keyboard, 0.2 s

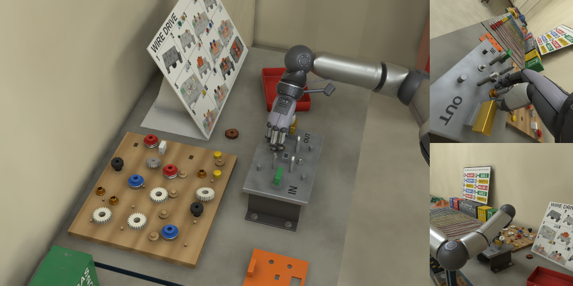R 161 975 996, -2 100 -4, -45 -4 -89, 19, tips 12 24 105, 19 55 105, 5 55 105, -8 34 55. Base. Camera 1075, 0 70 71, 100 -1 0

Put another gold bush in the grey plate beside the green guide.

> a1 r20
